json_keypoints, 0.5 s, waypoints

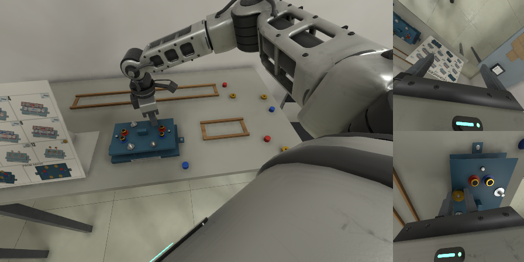R 503 -148 899, 0 0 -100, -96 29 0, 25. L 411 368 1353, 0 0 -100, 0 100 0, 110. Base. Head -36 52. Camera 101 -44 1328, 50 -36 -79, -59 -81 0
{"right": {"points": [502.5, -147.3, 1018.9, 524.3, -154.2, 898.9, 480.9, -141.3, 898.9]}, "left": {"points": [410.9, 368.4, 1472.5, 410.9, 433.3, 1352.5, 411.0, 303.3, 1352.6]}, "base": [0.0, 0.0, 0.000], "head": [-0.630, 0.909]}

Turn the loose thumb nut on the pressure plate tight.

{"right": {"points": [502.1, -148.7, 1018.5, 523.6, -129.5, 898.5, 481.0, -167.7, 898.4]}, "left": {"points": [410.8, 367.9, 1472.7, 410.9, 432.9, 1352.7, 410.9, 302.9, 1352.7]}, "base": [-0.2, -0.1, 0.000]}
